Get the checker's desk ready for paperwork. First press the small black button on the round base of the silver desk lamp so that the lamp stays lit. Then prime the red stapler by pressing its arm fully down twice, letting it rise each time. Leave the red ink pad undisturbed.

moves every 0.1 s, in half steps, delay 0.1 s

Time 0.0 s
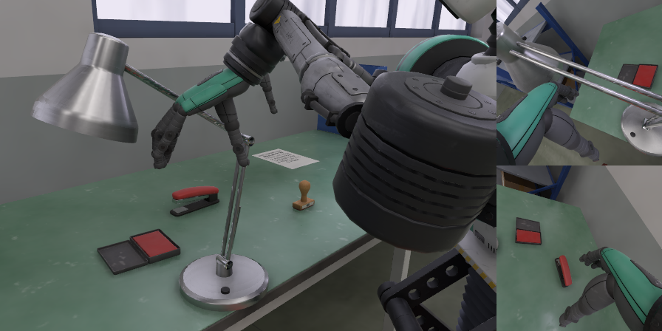C518 R500546500500600499400500502096t515488623i521606624m504606625r487607622l472604602e590539535 L484546400500600500600500498096t515512623i521394624m504394625r487393622l472396602e529520319

hold
Rt507504501i500503499m500501500
Rt537527501i501509496m500509499r500504499
Rt558557487i503525486m500522495r499513495l497504497
Rt550582467i505530479m500539482r497528485l494509493
Rt510588453i505530475m500535479r496531480l490516486
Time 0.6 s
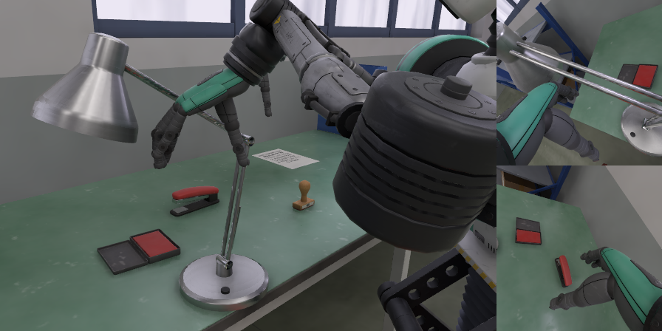C518 R500546500500600499400500502089t552512624i522615620m504617624r487612620l471605602e590539535 L484546400500600500600500498096t515512623i521394624m504394625r487393622l472396602e529520319

Rt486562464i503516485m501522484r496521484l491516485
Rt480531481i501505495m501507493l494508492
Rt488509495i499498502m500499501r499502498
Rt495494506i493473520m499473518r500489509l499499500
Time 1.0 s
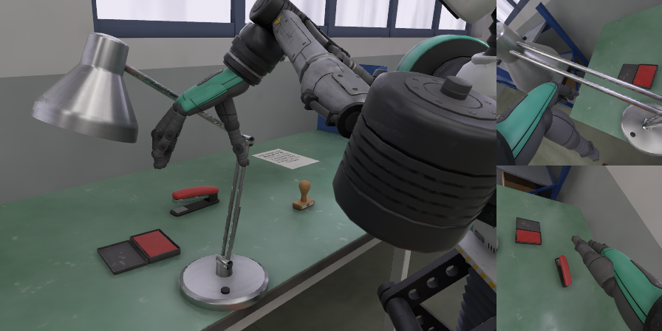C518 R500546500500600499400500502033t563599577i527642600m504651604r483641601l462619590e590539535 L484546400500600500600500498096t515512623i521394624m504394625r487393622l472396602e529520319

Rt492479512i490441528m499427517r503447520l502477512
Rt483465511i492421520m501401482r506409497l510438505
Rt471456500i497437506m503424453r507415458l515425476
Rt472463495i500466498m502466455r504453448l512448458
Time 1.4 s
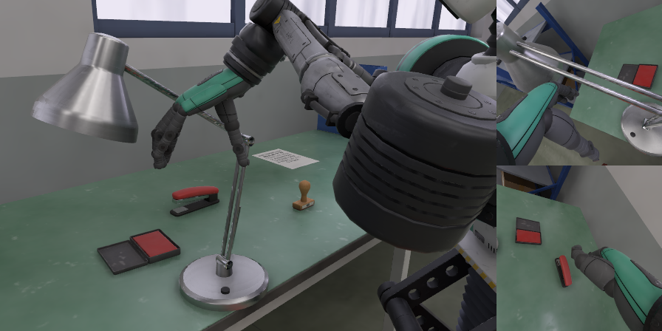C518 R500546500500600499400500502000t550582588i516587628m504577620r486587619l466590605e590539535 L484546400500600500600500498096t515512623i521394624m504394625r487393622l472396602e529520319

Rt482478494l507483464
Rm500499494l503499484
Rt498497497i501496499r500500497l501501494
Rt498497498i501496499r500500498 Lt507496501i500497499m500499500
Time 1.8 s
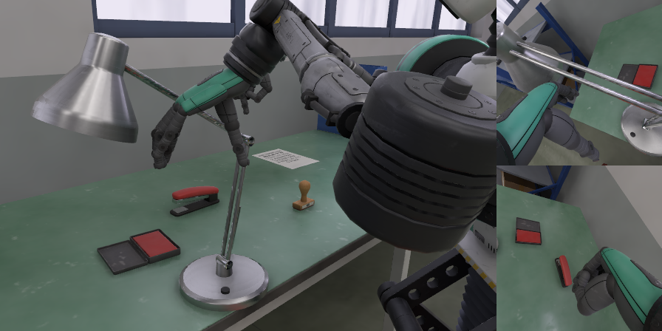C518 R500546500500600499400500502000t524547582i516553626m506543575r490540568l477538562e590539535 L484546400500600500600500498096t515512623i521394624m504394625r487393622l472396602e529520319

Rt498498499i501496499 Lt537473501i501491496m500491499r500496499
Rt498499499 Lt558443487i503475486m500478495r498487495l497496497
Lt550418467i505470479m500461483r496472485l494491493
Rt499500500 Lt510412453i505470475m500465479r496469480l490484486
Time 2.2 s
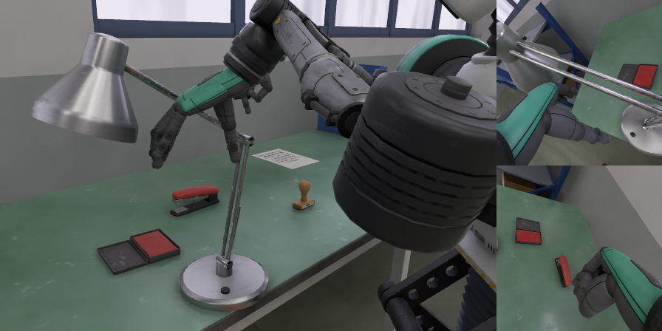C518 R500546500500600499400500502000t522544580i517549625m506543575r490540566l478539560e590539535 L484546400500600500600500498089t552488624i522385620m504384624r487388620l471395602e529520319

Lt486438464i503484485r497479484l491484485
Lt480469481i501495495m500491491l494492492
Lt488491496i499502502m500499499r499498498
Lt495506506i493526520m499517512r500508507l499501500
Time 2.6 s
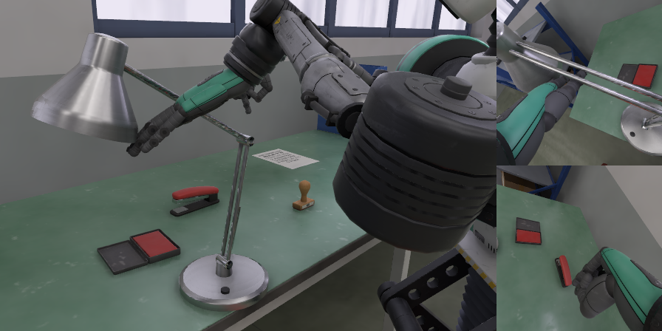C518 R500546500500600499400500502000t521544580i517548625m506543575r490540566l478539560e590539535 L484546400500600500600500498032t563401577i526359600m504350605r483359602l462381590e529520319

Lt492520512i491558527m499572518r502552520l502523512
Lt483534511i493578519m501600485r506592497l510562506
Lt471543501i497561506m503581457r507586458l515575477
Lt472537495r504547447l512553458
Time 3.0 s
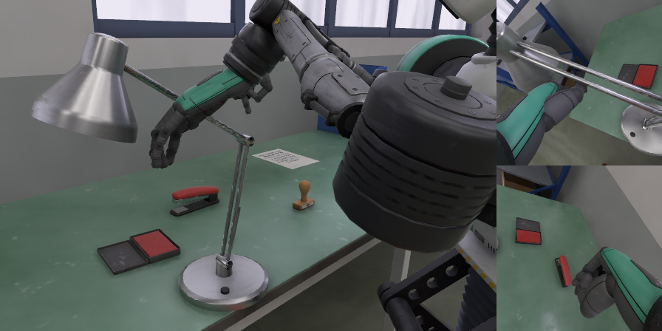C518 R500546500500600499400500502000t521544580i517548625m506543575r490540566l478539560e590539535 L484546400500600500600500498000t551417588i517415629m504420621r486413620l465410605e529520319

Lt481522493i500509498m501507480l508517463
Lt490512497i500503499m501502493
Lt496504498m500501496r500500497l501499494
R490510501 L508514497502500502500t498503498i500504499
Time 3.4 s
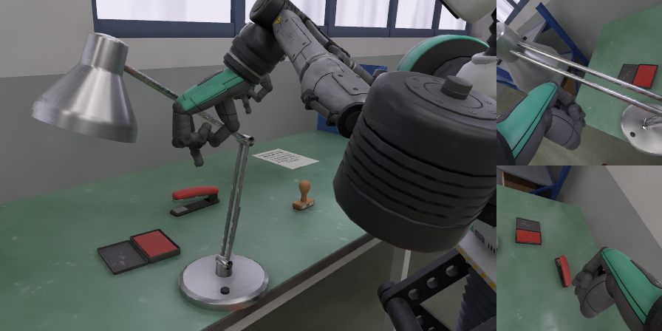C518 R500546500500600499400500502000t521544580i517548625m506543575r490540566l478539560e590539535 L484546400500600500600500498000t523453582i517446626m506456577r490460568l478461562e529520319

R472524500500500502500 L518536495504500504500i500504499
R454546499500500504500 L526564498506500506500i501504499
R440562498500500506500 L528588504513502509500
R432572499501500508500 L527604510515502511500i500501500
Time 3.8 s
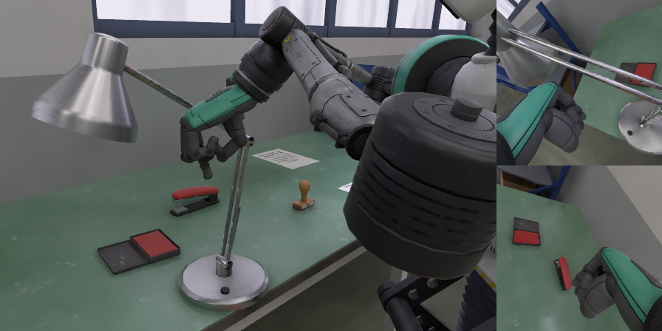C518 R495551500499600499400499502000t521544580i517548625m506543575r490540566l478539560e590535535 L487553400498600503600502498000t521456580i517451625m506457575r490459566l478461560e531524315

R430572501501500510500e486370497 L523606514515500511500e520554476
R430572503499500512500e463366483 L519606519515500511500e515550487
R426572498499500512500e434398471 L512608523513500509500e512554495
R422572498499500510500 L504606524511500507500e508556505
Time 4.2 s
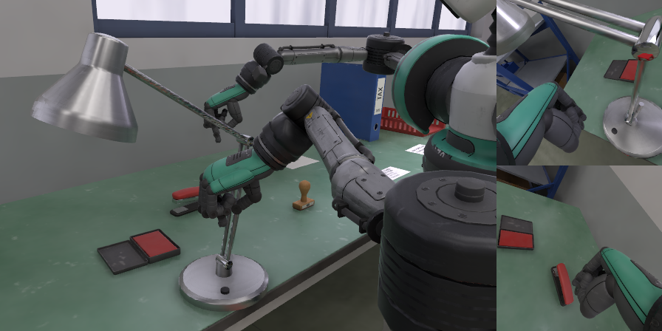C518 R480566501494600500400494502000t521544580i517548625m506543575r490540566l478539560e585511534 L492575403490599514599511498000t521456580i517453624m506457575r490459566l478461560e534535311

R419570496499498510500 L498592522508502505500e507548510
R426568498499498510500 L495574514504500504500e505538510
R438562499501500508500 L497554508502500502500e503526510
R456554497500500506500 L498532504
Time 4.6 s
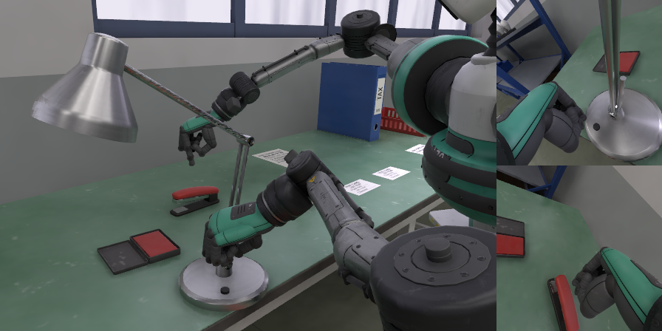C518 R464581501488599500401488501000t521544580i517548625m506543575r490540566l478539560e568502527 L492595408486597520599514499000t521456580i517453624m506457575r490459566l478461560e536546312

R474544498 L500514502
R488528499
R496512500
hold
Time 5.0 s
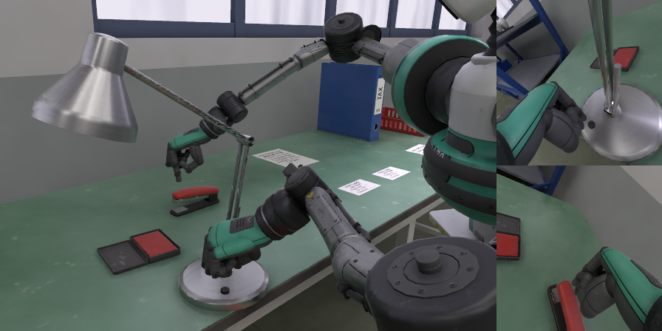C518 R457591501486599501401486501000t521544580i517548625m506543574r490540566l478539560e559505523 L491599408486597520599514499000t521456580i517453624m506457575r490459566l478461560e536548313

hold
hold
L502514502
L502528504500500502500
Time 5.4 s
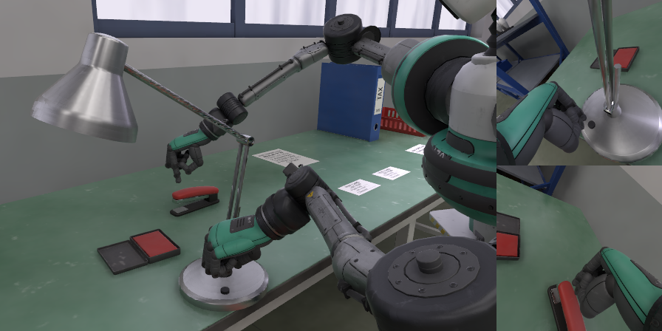C518 R457591501485599501401485501000t521544580i517548625m506543574r490540566l478539560e559505523 L491599408486597520599515499000t521456580i517453624m506457575r490459566l478461560e536548313

L500532504
L500528500
L502526500
L502524500
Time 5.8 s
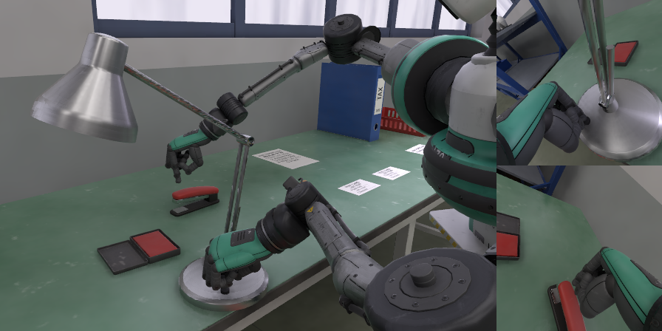C518 R457591501485599501401485501000t521544580i517548625m506543575r490540566l478539560e559505523 L492606409485597520599515499000t521456580i517453624m506457575r490459566l478461560e537551314

L500518500
hold
L502502500
L504482498i500497501e496484496
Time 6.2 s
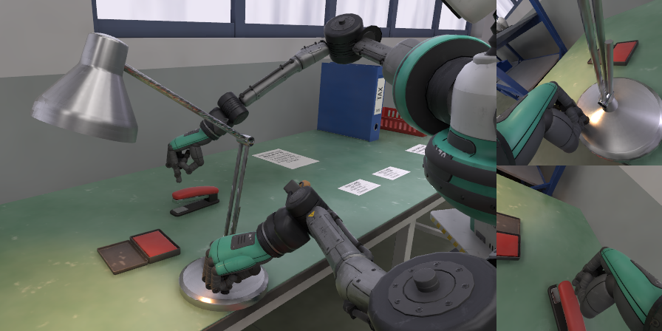C518 R457591501485599501401485501000t521544580i517548625m506543574r490540566l478539560e559505523 L491606409484597521599516499000t521456580i517453624m506457575r490459566l478461560e537552314

L505448484e499468482
L510420467e509458465
L513420453i500499500e521458452
L512432451
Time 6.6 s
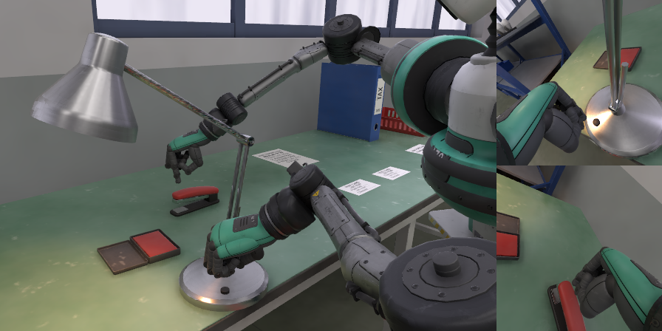C518 R457591501485599500401485501000t521544580i517548625m506543574r490540566l478539560e559505523 L493595404485597520599516499000t521456580i518453624m506457575r490459566l478461560e537547310

L510462467
L503486488i499498501
Li499498501
hold
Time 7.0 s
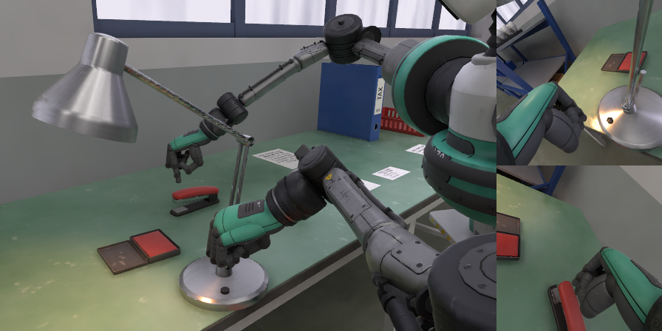C518 R457591501485599501401485501000t521544580i517548625m506543574r490540566l478539560e559505523 L494588399485597520599516499000t521456580i517453624m506457575r490459566l478461560e542542304

R500500500
R502512506
R503526510498500502500
R501538508
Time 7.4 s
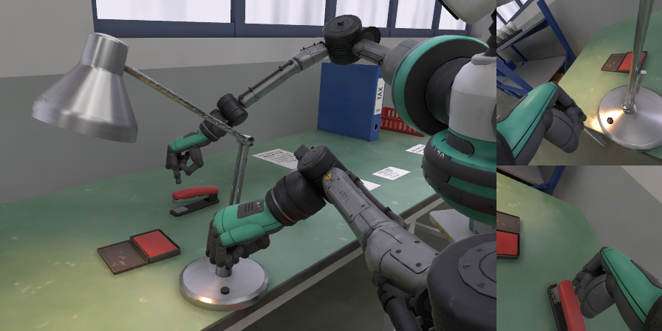C518 R457593502485599500401485501000t521544580i517548625m506543575r490540566l478539560e559506523 L494588399485597520599515499000t521456580i517453624m506457575r490459566l478461560e541542304

R498542502
R498542498
R500542496
R500544498
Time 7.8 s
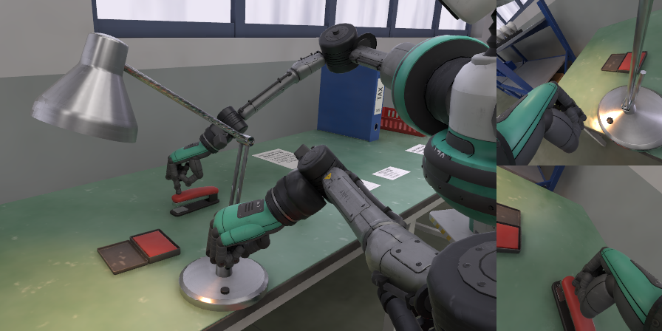C518 R457600502484599500401484501000t521544580i518548625m506543575r490540566l478539560e557511524 L494588399485597520599516499000t521456580i517453624m506457575r490459566l478461560e541542304

R500540500
R504534502i499500500
Ri499502501e490506495
hold
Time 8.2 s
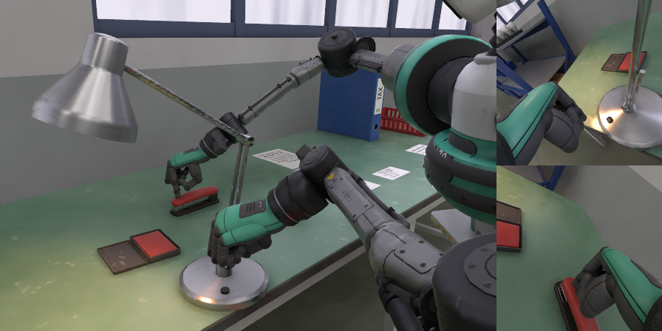C518 R456602502482598500402482501000t521544580i517547624m506543574r490540566l478539560e556514524 L495588398485597520599516499000t521456580i517453624m506457575r490459566l478461560e541542304

Ri499502501
R504530502i499503501
R506516504
R508498505
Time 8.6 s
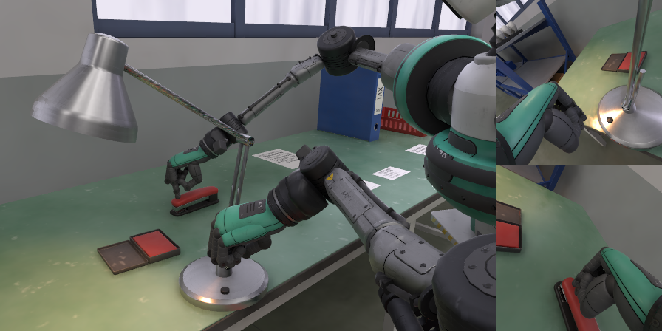C518 R456602502483598500402483501000t521544580i517547624m506543575r490540566l478539560e555513523 L495588398485597520599516499000t521456580i517453624m506457575r490459566l478461560e541542304

R506474506
R506464506
R506472504
R502484502
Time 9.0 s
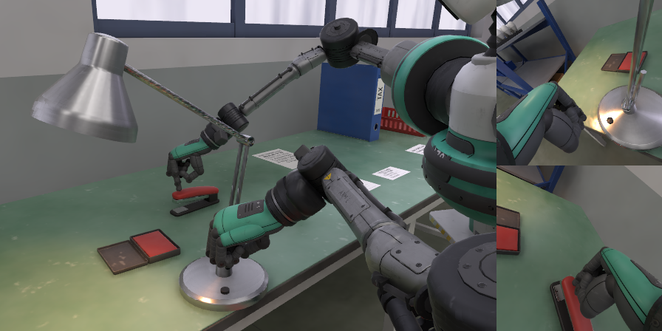C518 R457596503484599500401484501000t521544580i517549625m506543575r490540566l478539560e557508523 L494588399485597520599515499000t521456580i517453624m506457575r490459566l478461560e541542304

R500506500i500499500
R498526498
R498540498 L500500500
R498544498
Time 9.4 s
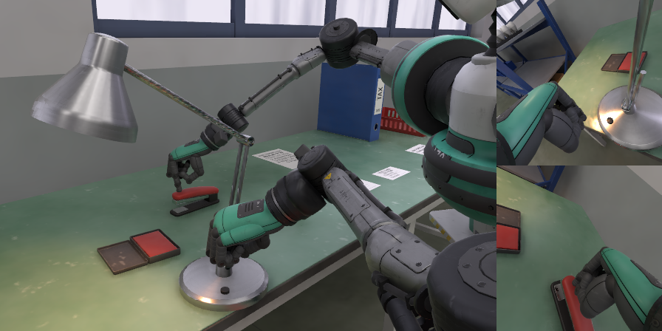C518 R457598502484599500401484501000t521544580i517548624m506543574r490540566l478539560e557508523 L494588399485597520599516499000t521456580i517453624m506457575r490459566l478461560e541542304

R500546498
R500542500
R502534502
Ri500501501
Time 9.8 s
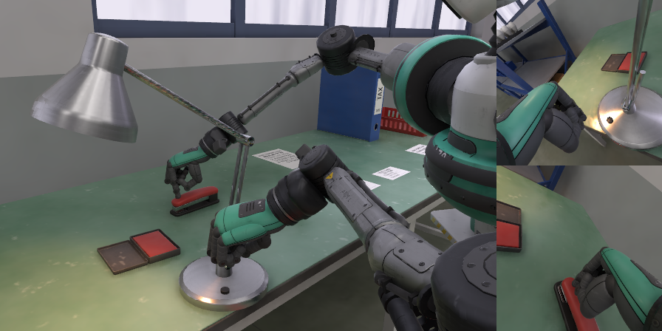C518 R456602502483598500402483501000t521544580i518546624m506543574r490540566l478539560e555512523 L495588399485597520599516499000t521456580i517453624m506457575r490459566l478461560e541541304

Ri500502501
Ri500503501
R506530502
R508514503i499504501
R508494503
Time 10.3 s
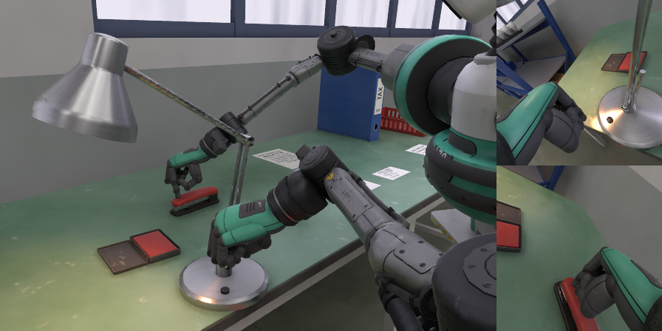C518 R456602502483598500402483501000t521544580i518547624m506543575r490540566l478539560e555513523 L495588398485597520599516499000t521456580i517453624m506457575r490459566l478461560e541542304

R506466506i499502501
R508448505i499504502
R518440499
R530432494i500499500
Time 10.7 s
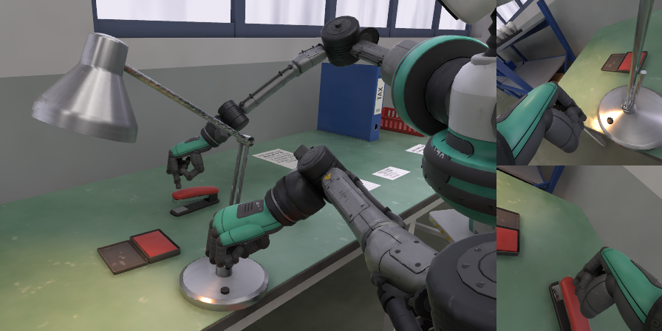C518 R458594503484599500401484501000t521544580i517551626m506543574r490540566l478539560e558507523 L494588399485597520599515499000t521456580i517453624m506457575r490459566l478461560e541542304

R541434491i500497499
R541440489e554484520
R527462492
hold
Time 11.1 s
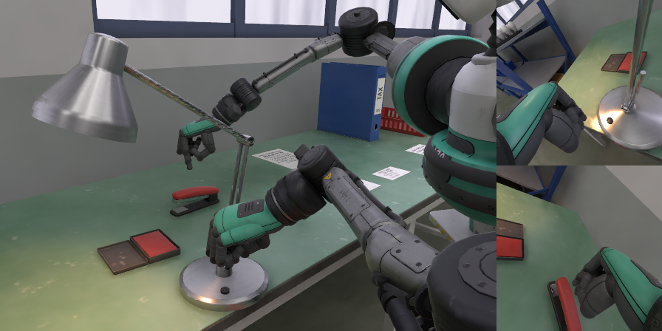C518 R465581500484599500401484501000t521544580i517548625m506543574r490540566l478539560e568501526 L494588399485597520599515498000t521456580i517453624m506457575r490459566l478461560e541542304

hold
R500502500
hold
hold
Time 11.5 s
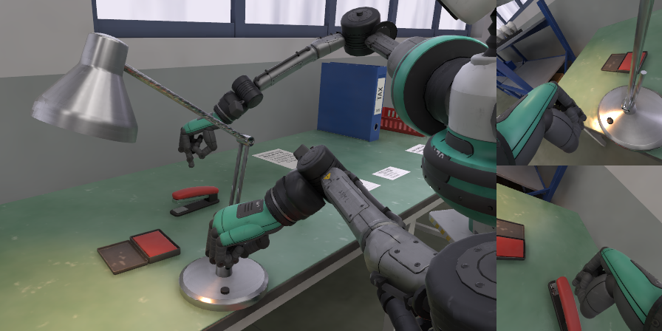C518 R466580500484599500401484501000t521544580i517548625m506543574r490540566l478539560e570501527 L494588399485597520599515499000t521456580i517453624m506457575r490459566l478461560e541542304

hold
hold
hold
hold
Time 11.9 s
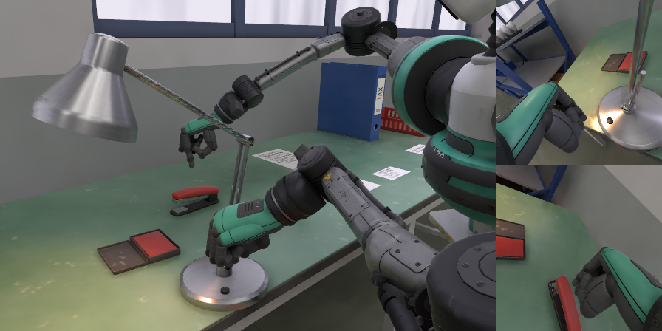C518 R466580500484599500401484501000t521544580i517548625m506543574r490540566l478539560e570501527 L494588399485597520599515499000t521456580i517453624m506457575r490459566l478461560e541542304

hold
hold
hold
hold
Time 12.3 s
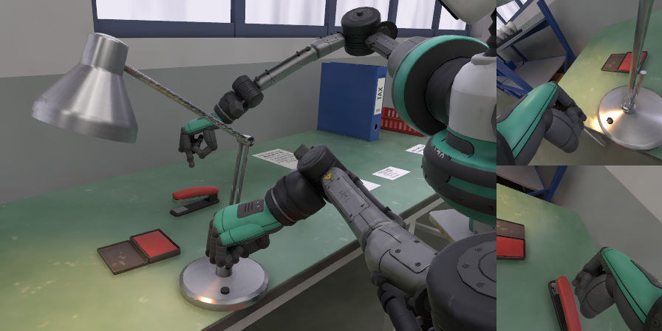C518 R466580500484599500401484501000t521544580i517548625m506543574r490540566l478539560e570501527 L494588399485597520599515499000t521456580i517453624m506457575r490459566l478461560e541542304

done
